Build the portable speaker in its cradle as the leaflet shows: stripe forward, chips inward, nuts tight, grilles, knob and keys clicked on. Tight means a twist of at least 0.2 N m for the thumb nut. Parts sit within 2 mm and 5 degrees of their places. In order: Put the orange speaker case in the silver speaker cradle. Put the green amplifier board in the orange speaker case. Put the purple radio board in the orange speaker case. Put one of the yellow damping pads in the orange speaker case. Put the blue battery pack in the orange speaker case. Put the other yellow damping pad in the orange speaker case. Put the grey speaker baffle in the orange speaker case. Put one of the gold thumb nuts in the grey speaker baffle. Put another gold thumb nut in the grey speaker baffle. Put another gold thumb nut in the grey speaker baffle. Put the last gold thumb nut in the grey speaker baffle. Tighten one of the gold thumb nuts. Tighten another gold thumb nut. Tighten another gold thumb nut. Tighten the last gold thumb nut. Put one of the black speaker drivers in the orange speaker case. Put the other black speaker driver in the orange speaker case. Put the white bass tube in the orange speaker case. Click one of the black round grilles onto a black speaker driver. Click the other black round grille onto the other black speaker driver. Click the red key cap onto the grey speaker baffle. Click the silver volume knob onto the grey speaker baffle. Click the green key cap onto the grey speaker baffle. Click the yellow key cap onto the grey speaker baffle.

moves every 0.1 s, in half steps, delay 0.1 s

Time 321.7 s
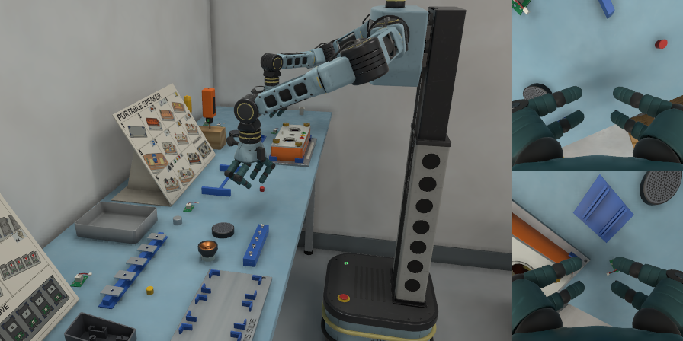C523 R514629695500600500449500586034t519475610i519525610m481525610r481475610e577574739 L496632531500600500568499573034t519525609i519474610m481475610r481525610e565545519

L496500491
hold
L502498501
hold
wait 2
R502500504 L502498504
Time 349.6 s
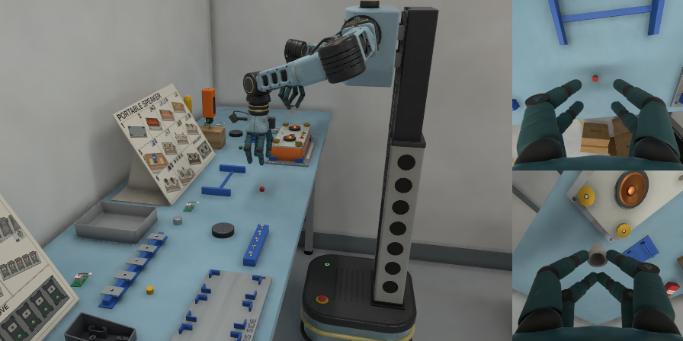C523 R532615692493599510420500440022t519481631i519519631m481506630r481494630e577572750 L502623565500600501530499595042t519529631i519470631m481471631r481529631e552542513

R471500354501464503500e358478410 L451498363497488501500
R475510371501468503500e378466415 L451500363497488501500
R480530397499474502500e413476427 L453500364499488502500
R489536433499482502500 L453498364499488502500
R496526465 L452496366499488502500
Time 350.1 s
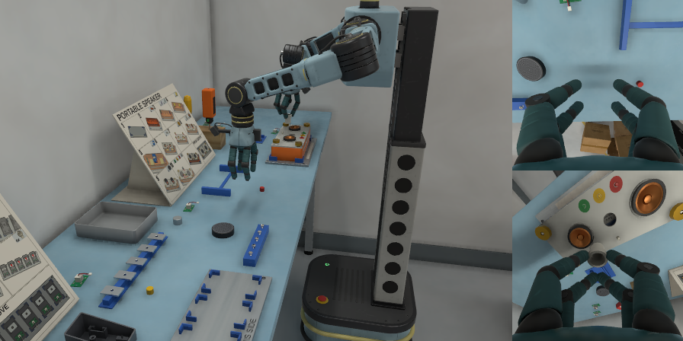C523 R526617664489599510436501423022t519481631i519519631m481506630r481494630e551571733 L491623537501600501522499597042t519529631i519470631m481471631r481529631e558541511

L451500368497490501500
R502504497 L453510369497490501500
L459526386497490501500
L469544411
L480546444
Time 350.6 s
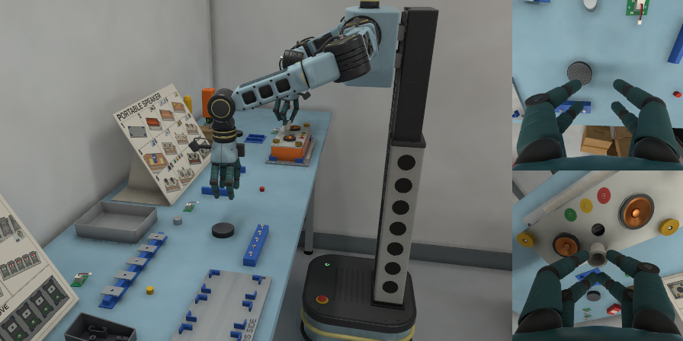C523 R526620660488599508440500420022t519481631i519519631m481506630r481494630e549571730 L481624510501600501515499599042t519529631i519470631m481471631r481529631e553542513

L490532470
hold
hold
hold
hold
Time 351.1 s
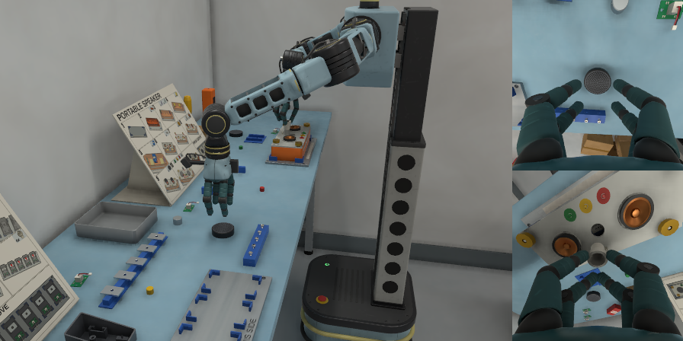C523 R526620660489599508439500420022t519481631i519519631m481506630r481494630e549571730 L479631502500600501513499599042t519529631i519470631m481471631r481529631e548545515

hold
hold
R502500504 L504498505
L503498507
L503498507
hold
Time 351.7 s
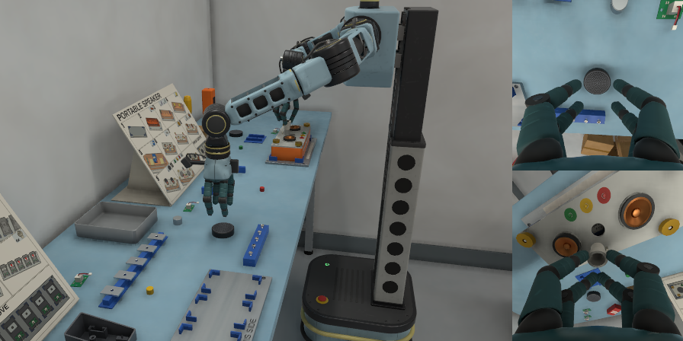C523 R526620660489599508439500420022t519481631i519519631m481506630r481494630e549571730 L479631503500600500513500599042t519529631i519470631m481471631r481529631e548544515

hold
hold
R513504494
R523510486
R528516480
R530516478
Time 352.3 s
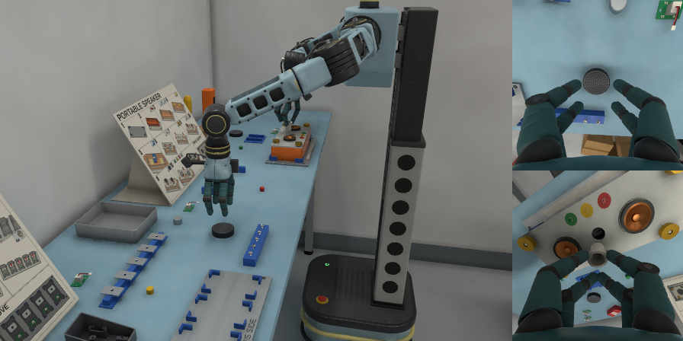C523 R527621659489599508439500420022t519481631i519519631m481506630r481494630e549571729 L479631503500600500513500599042t519529631i519470631m481471631r481529631e548544515

R522512483
R514508492
R507510497
R504516500
R503520502
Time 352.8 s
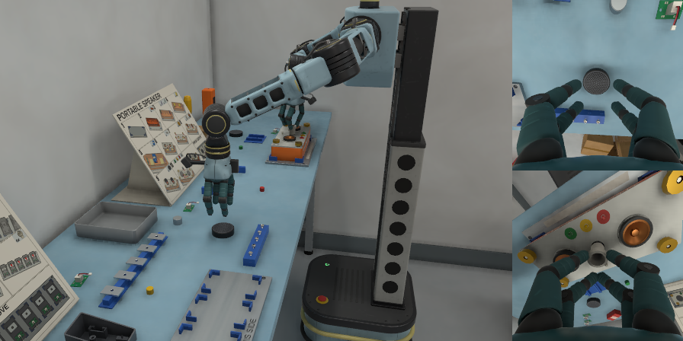C523 R530624656489599508439500420022t519481631i519519631m481506630r481494630e549574727 L479631503500600500513500599042t519529631i519470631m481471631r481529632e548544515

R503522502
R502524501
R502524501
hold
R502508501500500500500
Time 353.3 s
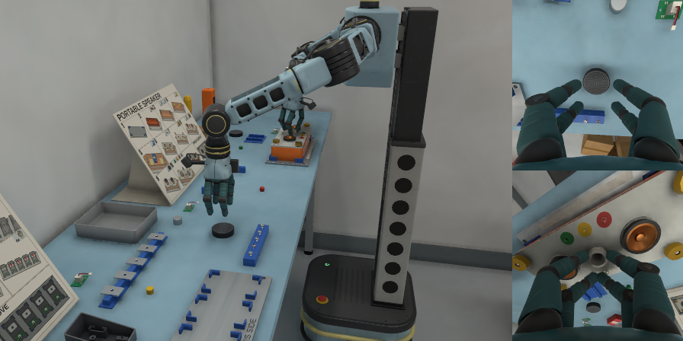C523 R530629656489599508439500420022t519481631i519519631m481506630r481494630e550575727 L479631503500600500513500599042t519529631i519470631m481471631r481529631e548544515

R502502501
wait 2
Rt500504499i500494498m500495498r500505498
Rt500501500i500501500m500501500r500501500
Rt500498500i500502500m500502500r500498500
Rt500496500i500504500m500504500r500496500
Rt500489500i500509500m500516500r500483500
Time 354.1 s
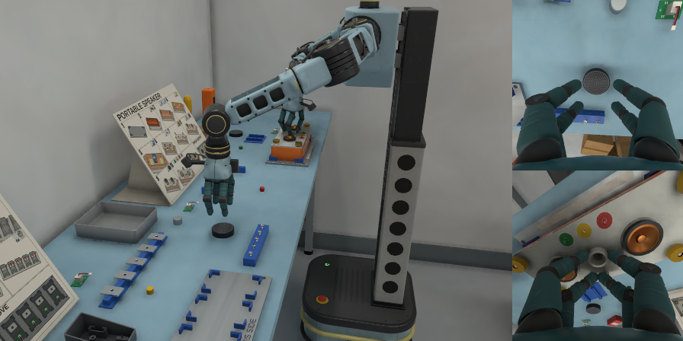C523 R530629656489599508439500420025t519480631i519521631m481508631r481493631e550575727 L479631503500600500513500599042t519529631i519470631m481471631r481529631e548544515

Rt500489500i500509500m500518501r500482501
Rt500496500i500504500m500518501r500484501
Rt500501500m500518502r500491500
Rm500519502
Rm500520502
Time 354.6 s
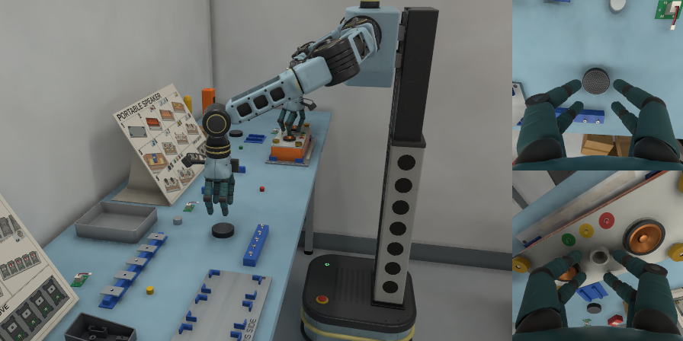C523 R531629656489599509439500421040t519472631i519528631m481516629r481474631e550575727 L479631503500600500513500599042t519529631i519470631m481471631r481529631e548545515

R500492500m500522503
R503478507499500497500m500507501
R512468526496500495500m500496500
R525472555491500488500m500492500
R531480572487500483500
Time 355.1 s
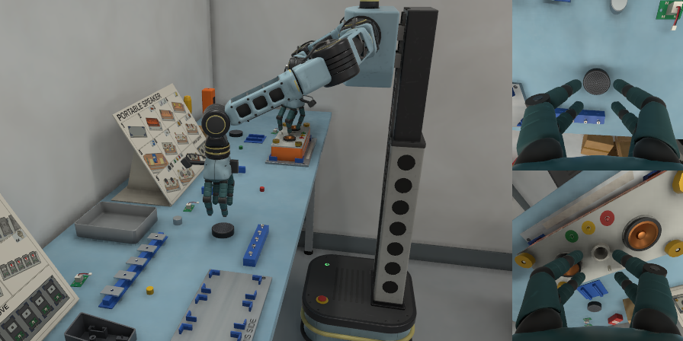C523 R531626658490599507439500420039t519473631i519528631m481532631r481473631e550575728 L479631503500600500513500599042t519529631i519470631m481471631r481529631e548545515

R533488573488500481500
R524492557490500485500
R515496533
hold
hold
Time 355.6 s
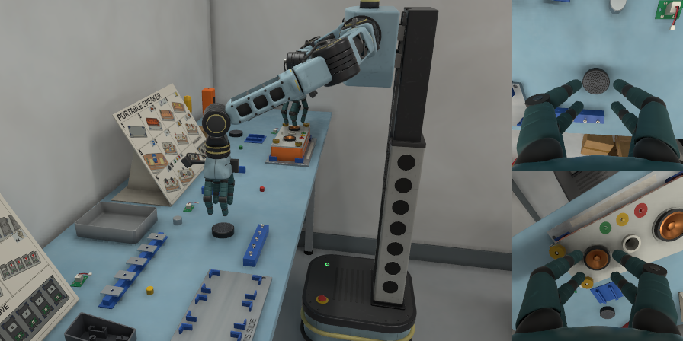C523 R536624669500600500439500420039t519473631i519528631m481527631r481473631e559571741 L479631503500600500513500599042t519529631i519470631m481471631r481529631e548545515

hold
R502500504
Rt500505500i500494500m500494500r500505500
hold
Rt500505500i500494500r500505500
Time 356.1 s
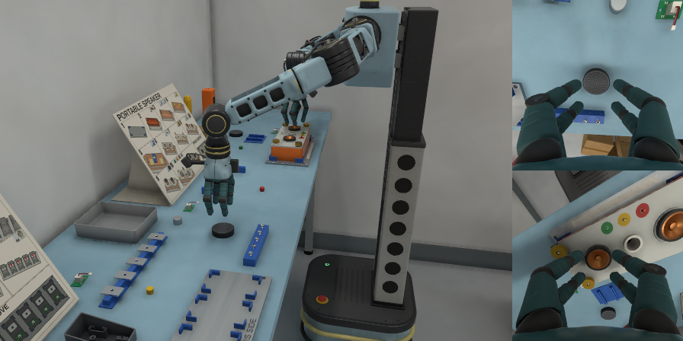C523 R536624669501600500439501420035t519475631i519526631m481525631r481475631e560571742 L479631503500600500513500599042t519529631i519470631m481471631r481529631e548545515

Rt500505500i500494500m500494500r500505500
Rt500505500i500494500m500494500r500505500
Rt500505500i500494500m500494500r500505500
Rt500505500i500494500m500494500r500505500
Rt500505500i500494500m500494500r500505500
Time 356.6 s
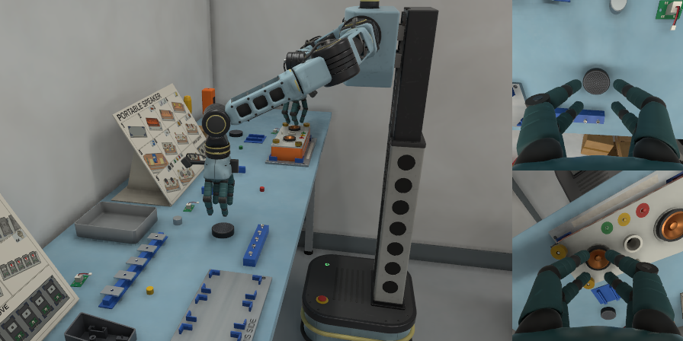C523 R536624669501600500439501420018t519482631i519517631m481517631r481482631e560571742 L479631503500600500513500599042t519529631i519470631m481471631r481529631e548545515

Rt500505500i500494500m500494500r500505500
Rt500505500i500494500m500494500r500505500
Rt500505500i500494500m500494500r500505500
Rt500505500i500494500m500494500r500505500
Rt500505500i500494500m500495500r500505500
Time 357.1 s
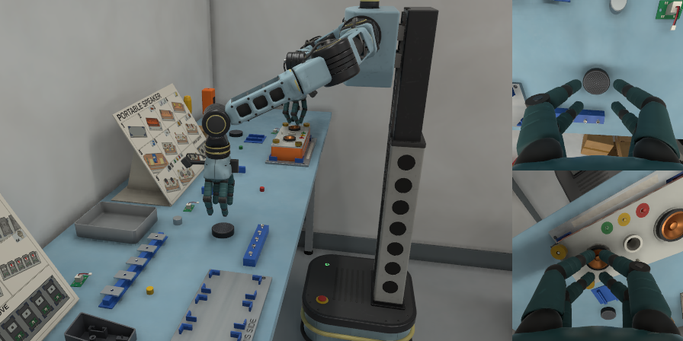C523 R536624669501600500439501420003t518490631i519509632m481509631r481489631e560571742 L479631503500600500513500599042t519529631i519470631m481471631r481529631e548545515

Rt500505500r500505500
Rr500505500
Rt500504498i500494497m500494497r500505498
Rt500508496i500488494m500489495r500510495
R503508502t500511494i500483491m500483491r500515492
R503516502499500502500t500516491i500476485m500477486r500522487
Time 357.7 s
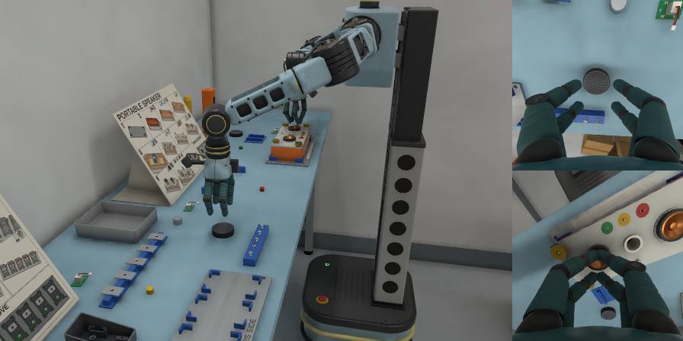C523 R536624669501600500439501420000t518494631i519506632m481505631r481493631e560571742 L479631503500600500513500599042t519529631i519470631m481471631r481529632e548545515

R503522502t500516492i500476486
R502524501
R502518501m500478487
R500512500
R500506500
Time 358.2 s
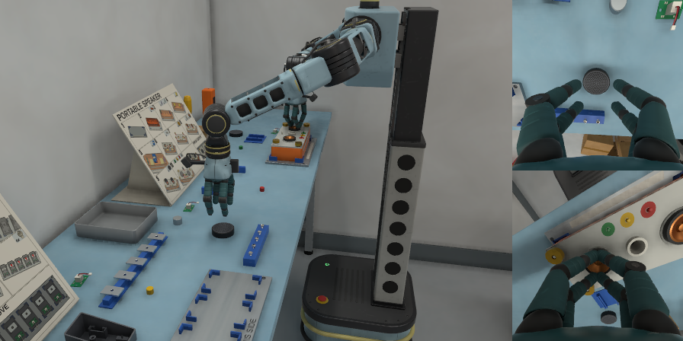C523 R536628669500600500439500420000t518495631i519505631m481504631r481494631e561572742 L479631503500600500513500599042t519529631i519470631m481471631r481529631e548545515

R500506500t500515492
hold
hold
hold
R495482504t500511494i500482490m500483490r500517491 L504524500500498500500t499512500i500489501m500489500r500512500
R484464511t500493499i500503498m500503498r500497498 L505548499m500488500
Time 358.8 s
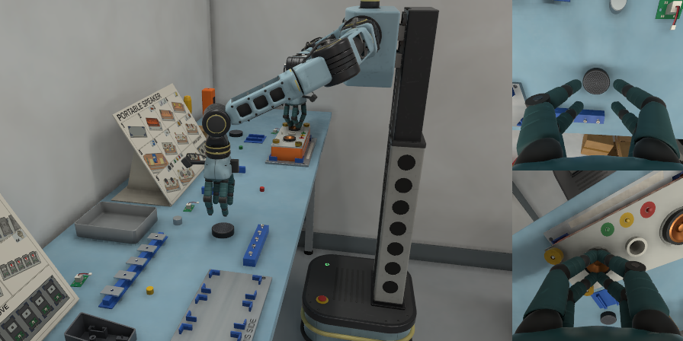C523 R536628669500600500440500420000t518495631i519505631m481504631r481494631e561572742 L479631503500600500513500599042t519529631i519470631m481471631r481529632e548545515

R449466530t500472501i500527501m500528501r500474501e491470511 L509568496i500490500
R415482552t500467501i500536500m500536501r500466501e492464514 L509570496
R387500567t500472501m500532501e492470509 L508560498499500502500
R374508574t500486499 L505544499i500499500
R369510578m500508499 L504526500
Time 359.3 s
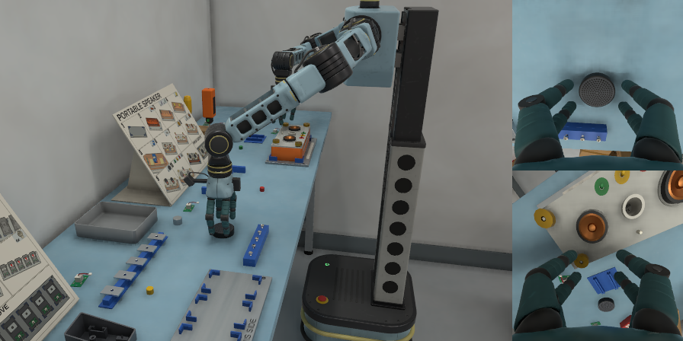C523 R522624677501600500439500420058t518462632i519536632m481536632r481464632e560567743 L480644502500600500512500599065t518541631i519459631m481459631r481540632e544548517

R368512579
R368512579
R369512578
R369518578
R376526575 L502498501
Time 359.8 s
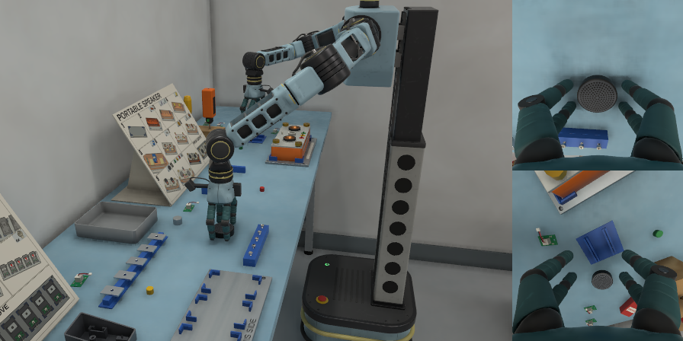C523 R495627692501600500439501420066t519459631i519541631m481541631r481460631e555565741 L480646502500600500512500599065t518541631i519459631m481459631r481541632e543549518

R399544563
R428556546
R458546526
hold
hold
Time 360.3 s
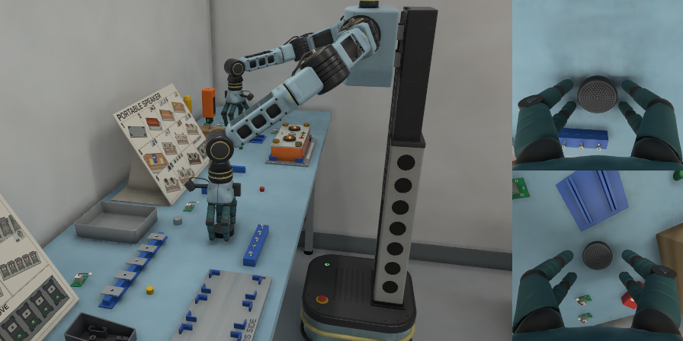C523 R477636702501600499439500421066t519459631i519541631m481541631r481460631e547566731 L480646502500600500512500599065t518541631i519459631m481459631r481541632e543549518

R501504503
hold
hold
R503516502 Lt500496500i500505500m500505500r500496500
R503532502
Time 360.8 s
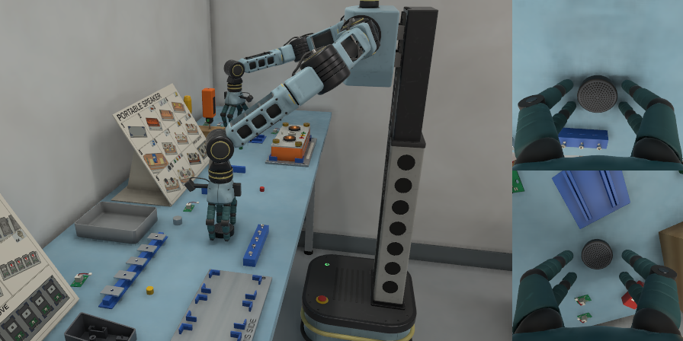C523 R477637702500600500439500420066t518459631i519541631m481541631r481460631e547566731 L480646502500600500512500599065t518541631i519459631m481459631r481541632e543549518

R503542502 Lt500496500i500505500r500496500
R503540502 Lt500495500i500505500m500505500r500495500
R503534502 Lt500495500i500505500m500505500r500495500
R503528502e495504490 Lt500495500i500505500m500505500r500495500
R503520499 Lt500495500i500505500m500505500r500495500
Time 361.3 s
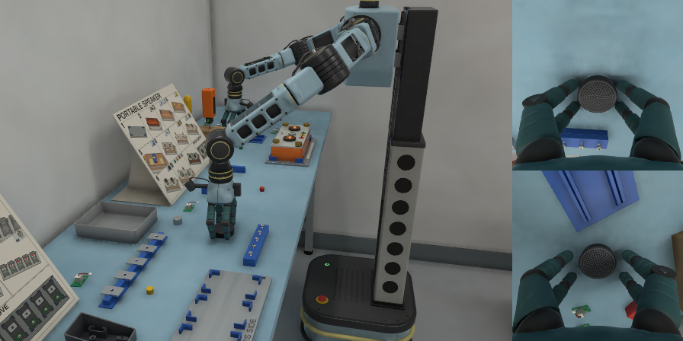C523 R477645702500600500439500420066t519459631i519541631m481541631r481460631e547569728 L480646502500600500512500599050t518533631i519467631m481467631r481534632e543549518

R502510501 Lt500495500i500505500m500505500r500495500
Lt500494500i500505500m500506500r500494500
Lt500499500i500501500m500501500r500494500
Lt500495499i500507499m500507499r500493499
Lt500487496i500520495m500520494r500481494
Rt500505500i500495500m500495500r500504500 Lt500479493i500532489m500533488r500470489
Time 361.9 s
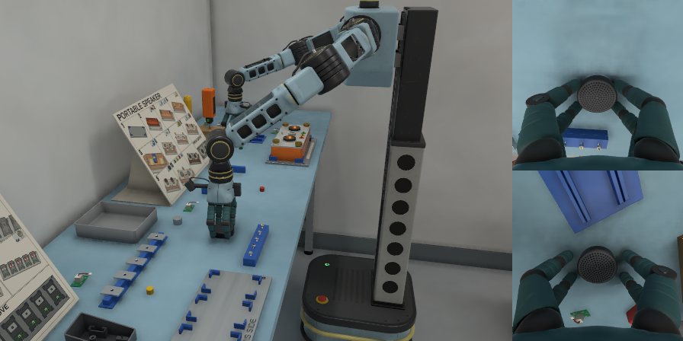C523 R477646702500600500439500420066t518459631i519541631m481541631r481460631e546569728 L480646502500600500512500599042t518529631i519470631m481470632r481529632e543549518

Lt500478492i500534487m500535486r500467487
Rt500505500i500495500r500504500 Lr500469487
Rt500505500i500495500m500495500r500505500 Lt500480493
Rt500505500i500495500m500495500r500505500
Rt500505500i500495500m500495500r500505500 Lm500533487
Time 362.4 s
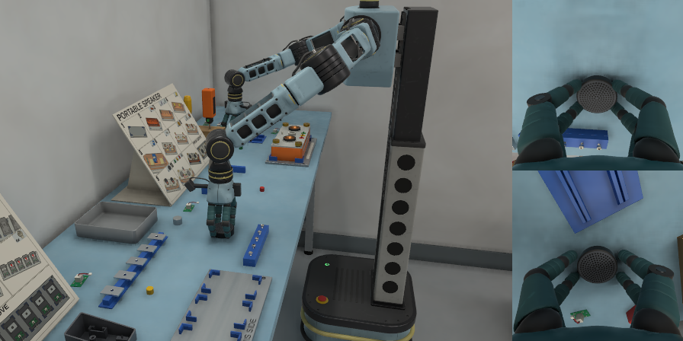C523 R477646702500600500439500420053t519466631i519535631m481535631r481464632e546569728 L480646502500600500512500599038t519526630i519471631m481471631r481527631e543549518

Rt500505500i500495500m500495500r500505500
Rt500505500i500495500m500495500r500505500
Rt500505500i500495500m500495500r500506500
Rt500499500i500499500m500500499r500506500
Rt500505499i500492498m500492498r500508498
Rt500513496i500479494m500479494r500520494
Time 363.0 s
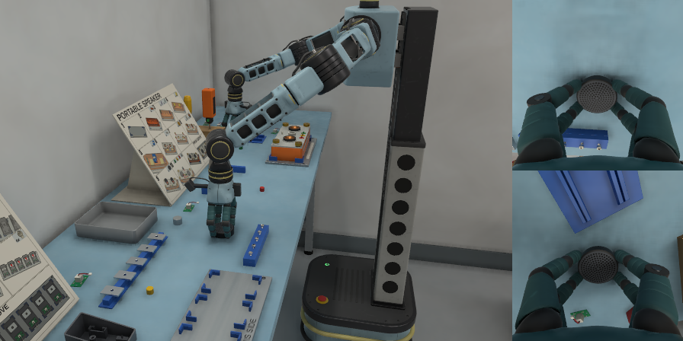C523 R477646702500600500439500420044t519471631i519531631m481532632r481470632e546569728 L480646502500600500512500599038t519526630i519471631m481471631r481527631e543549518

Rt500521493i500468488m500467488r500530488
Rt500522493i500467488m500466488r500532487
Ri500467488 Lt499481494m501534486
Rt499520494
R503494502 L502494501
R504478500i500468488 L503476502
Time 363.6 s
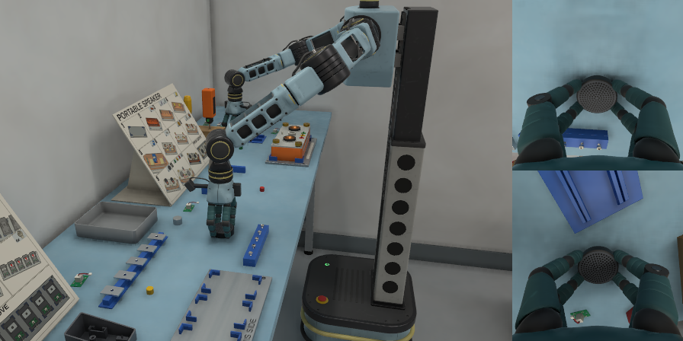C523 R477646702500600500439500420039t519473630i519528631m481529631r481473631e546569728 L480646502500600500512500599038t519526630i519471631m481471631r481527631e543549518

R508456498 L503454507
R530438481500494500500 L505422522
R559428463500490500500 L506398541m501533487r501470488
R588434443500484500500 L511396572
R606442433500482500500 L514410597
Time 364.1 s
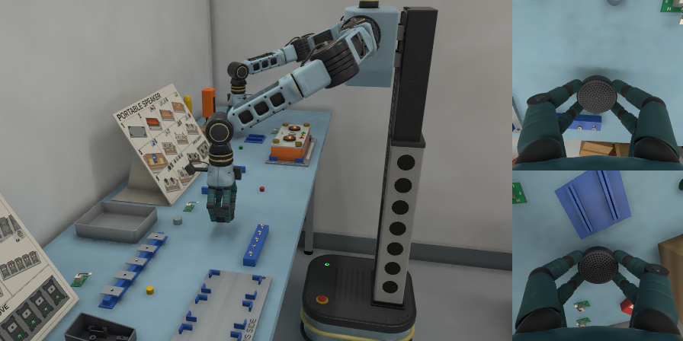C523 R482636699499600500442500419039t519473630i519528631m481529631r481473631e549567733 L480634506500600500512500599038t519526630i519471631m481471631r481527631e548545515

R614450426498480499500 L516442621
R616454423499478497500 L517468634
R617456421499478497500e516492519 L518488644
R616456423499478497500 L519494647
R607460431499482497500 L520498650
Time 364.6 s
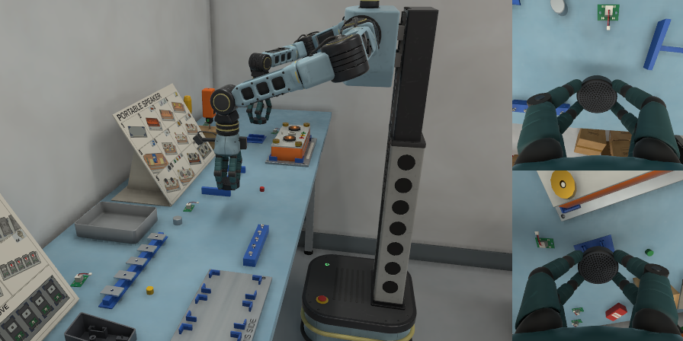C523 R504626684498600500454500411039t519473630i519528631m481529631r481473631e555565741 L483625531500600499512501599038t519526630i519471631m481471631r481527631e553542513

R590468444499484497500 L521498648i501533487m501533487r501470488
R559478463 L522498649e451508519
L525498648i501533487m501533487r501470488e443506524
R514496492 L531498647i501533486m501533486r501470487
L538498642i501533486m501533486r501470487
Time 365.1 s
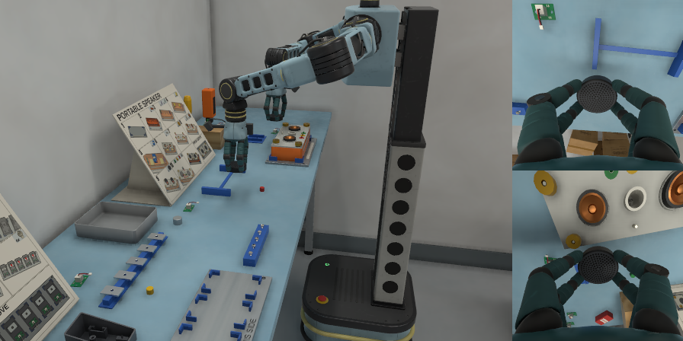C523 R518621675499600500462500408039t519473630i519528631m481529631r481473631e556565741 L487625560500600500512500599038t519526630i519471631m481471631r481527631e545544516

L549496639i501533486m501533487r501470488
L561498635i501533487m501533487r501469488
L573498630i501533487m501533487r501469488
L582498624i501533487m501533487r501469488
L589496619i502533487m502533487r502469488e442512549
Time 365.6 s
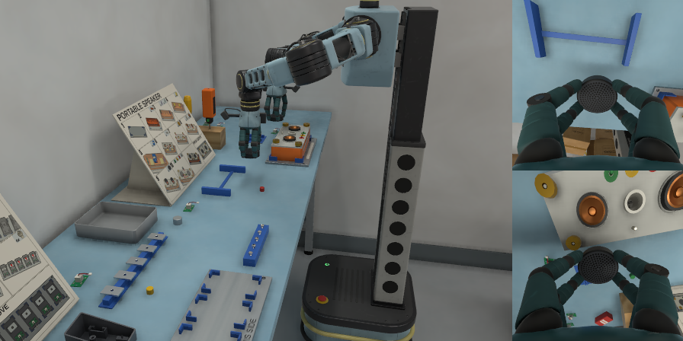C523 R518621674500600500462500408039t519473630i519528631m481529631r481473631e556565741 L497625588500600499512501599038t519526630i519472631m481472631r481527631e533546523

L594496615i502533487m502533487r502469488
L596496612i502533486m502533487r502469488
L599498611i502533486m502533487r502469488
L599498611i502533486m502533487r502469488
L599498611i502533486m502533487r502469488
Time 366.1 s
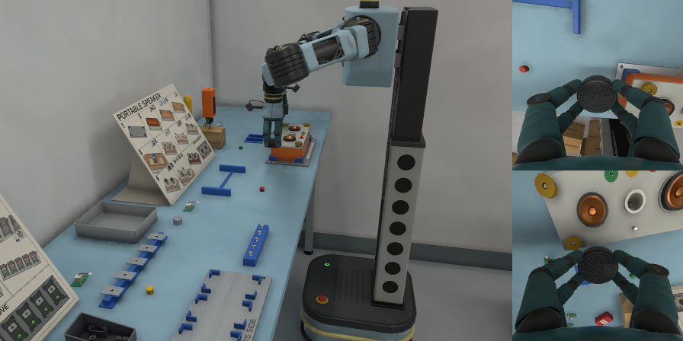C523 R518621674500600500462500408039t519473630i519528631m481529631r481473631e556565741 L516624611499600499512501599038t519526630i519472631m481472631r481527631e521550535

L599496611i502533486m502533487r502469488
L596496609i502533486m502533487r502469488
L587496596i502533486m502533487r502469488
L573498581i502533486m502533487r502469488
L548498552i502533486m502533487r502469488
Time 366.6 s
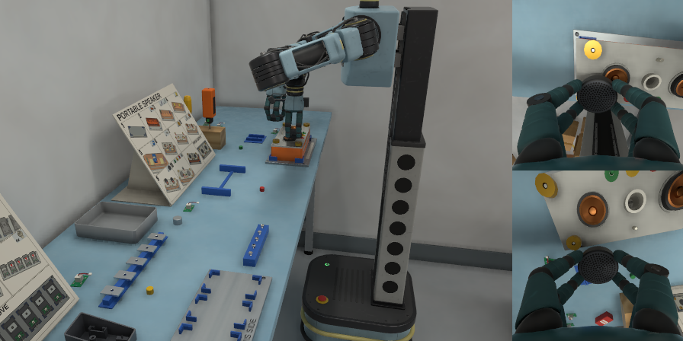C523 R518621675500600500462500408039t519473630i519528631m481529631r481473631e556565741 L534624633500600499512501599038t519526630i519472631m481472631r481527631e510558559

L526498527i502533486m502533487r502469488
Li502533486m502533487r502469488
Li502533486m502533487r502469488
Li502533486m502533487r502469488
Li502533486m502533487r502469488
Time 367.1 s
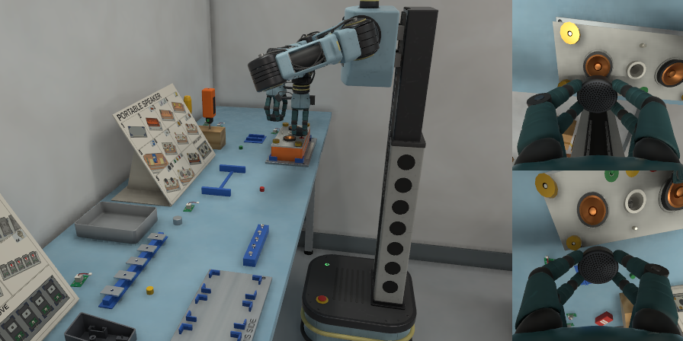C523 R518621675500600500462500408039t519473630i519528631m481529631r481473631e556565741 L538624638500600500512500599038t519526630i519472631m481472631r481527631e509560568

Li502533486m502533487r502469488
Li502533486m502533487r502469488
R501498498 L502500497i502533486m502533487r502469488
Li502533486m503533487r503469488
L502502497i503533486m503533487r503469488
Li503533486m503533487r503469488e497492501
L501500498i503533486m503533487r503469488
Li503533486m503533487r503469488
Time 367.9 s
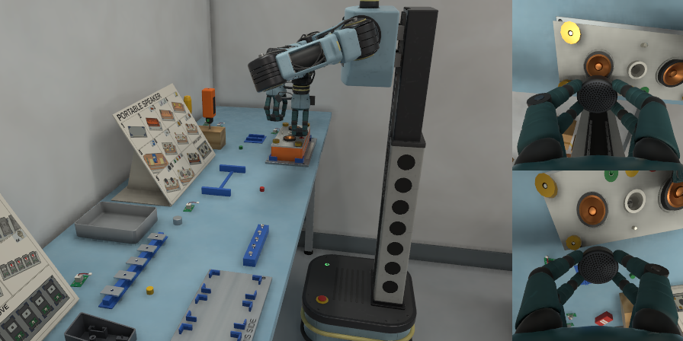C523 R518621674500600500462500408039t519473630i519528631m481529631r481473631e556565741 L538624637500600500512500599038t519526630i519472631m481472631r481527631e509560567

Li503533486m503533487r503469488
L493502500i503533486m503533487r503469488
L476506504t498481495i503533486m503533487r503469488
L460510509i503533486m503533487r503469488
L449514511i503533486m503533487r503469488
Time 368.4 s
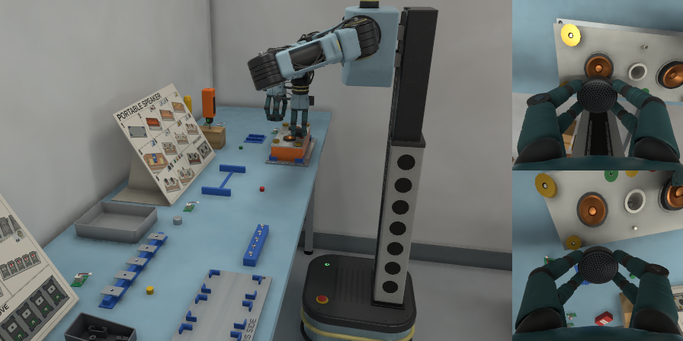C523 R518621674500600500462500408039t519473630i519528631m481529631r481473631e556565741 L537624637500600500512500599038t519526630i519472631m481472631r481527631e509559567

L455512508i503533486m503533487r503469488
Li503533486m503533487r503469488
L487508502i503533486m503533487r503469488
L497514501i503533486m503533487r503469488
L500516500i503533486m503533487r503469488
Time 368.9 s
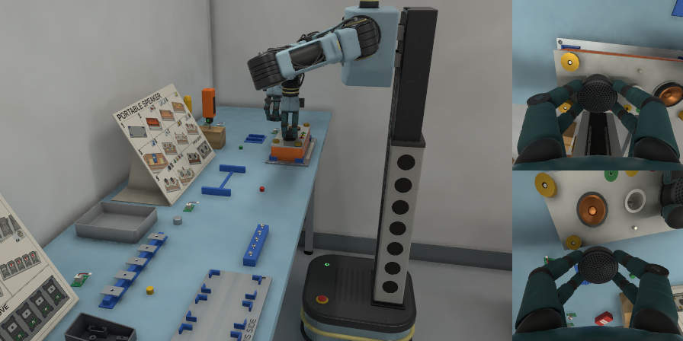C523 R518621674500600500462500408039t519473630i519528631m481529631r481473631e556565741 L529626639500600500512500599039t519527631i519472631m481472631r481527631e509559567

L503512499i503533486m503533487r503469488
Rt499519494i501468487m501468488r501532487 Li503533486m503533487r503469488
Li503533486m503533487r503469488
Li503533486m503533487r503469488
Li503533486m503533487r503469488
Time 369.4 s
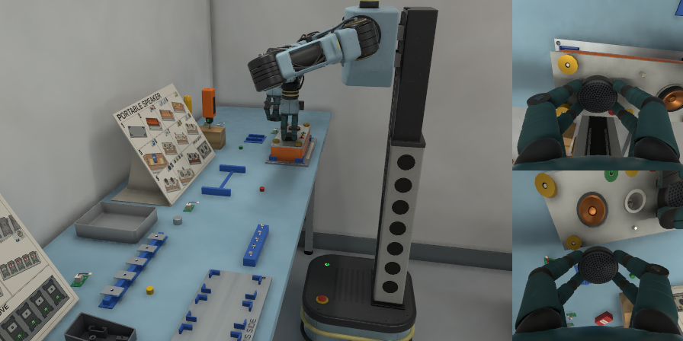C523 R518621674500600500462500408039t519473630i519528631m481529631r481473631e556565741 L529629639500600500512500599039t519527631i519472631m481472631r481527631e509560567

Li503533486m503533487r503469488
L503504499i503533486m503533487r503469488
L503508499i503533486m503533487r503469488
L503512499i503533486m503533487r503469488
L501512498i503533486m503533487r503469488
L501510498i503533486m503533487r503469488
Li503533486m503533487r504469488
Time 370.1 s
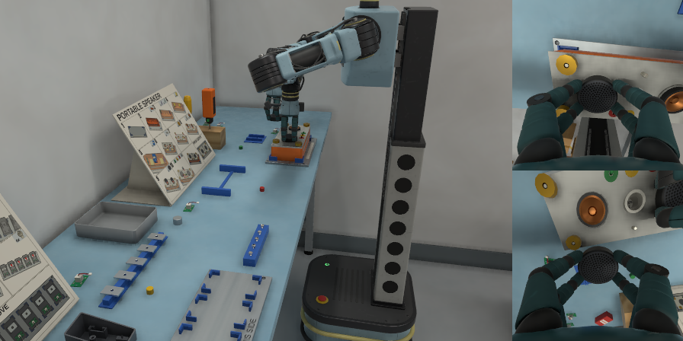C523 R518621674500600500462500408039t519473630i519528631m481529631r481473631e556565741 L529630639500600500512500599038t519527631i519472631m481472631r481527631e509561567

Li503533486m503533487r504469488
Ri501468487m501468488r501532487 Li503533486m504532487r504469488
Ri501468487m501468488r501532487 Li503533486m504533487r504469488
Ri501468487m501468488r501532487 Li504533486m504532487r504469488
Ri501468487m501468488r501532487 Li504533486m504532487r504469488
Ri501468487m501468488r501532487 Li504533486m504532487r504469488
Ri501468487m501468488r501532487 L502504501t499486497i504525491m504525492r504477493
Ri501468487m501468488r501532487 L502500501t499490498i504519494m504518495r504483495
Ri501468487m501468488r501532487 L502496501t499493498i503514496m504514496r504488497
Ri501468487m501468488r501532487 L502492501t499495499i502510498m503510498r503491498
Ri501468487m501468488r501532487 L502490501t499496499i501508498m503508498r503494498
Ri501468487m501468488r501532487 Lt500497500i501506499m502506499r503495499
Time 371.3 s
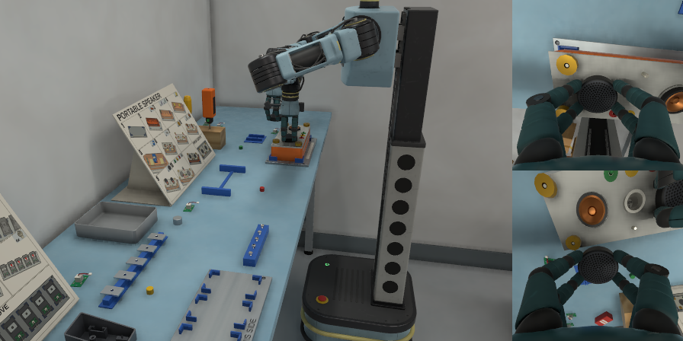C523 R518621674500600500462500408039t519473630i519528631m481529631r481473631e556565741 L529630639500600500512500599040t519528631i519471631m481471631r481528631e509561567

Ri501468487m501468488r501532487 Lt500497500i501505499m502505499r502496499
Ri501468487m501468488r501532487 Lt500497500i501504500m502504500r502496500
Ri501468487m501468488r501532487 Lt500498500i501503500m501503500r502497500
Ri501468487m501468488r501532487 L501496498m501503500r501497500
Rt499519495i501468487m501468488r501532487 Li501503499m501503499r501497499
